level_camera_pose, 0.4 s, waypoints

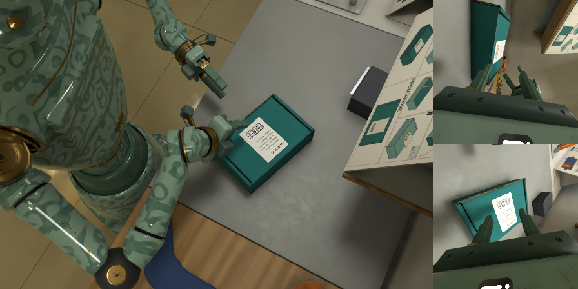R -51 1015 446, 51 74 44, 56 -67 49, 55. L -90 1028 584, 65 22 -73, 14 -98 -17, 60. Base. Camera 1161, -9 92 38, 100 10 0
R487754362551574544556433549055 L477757396565522427514402483060 B500500500

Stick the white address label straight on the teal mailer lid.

R476748346552572546554431547060
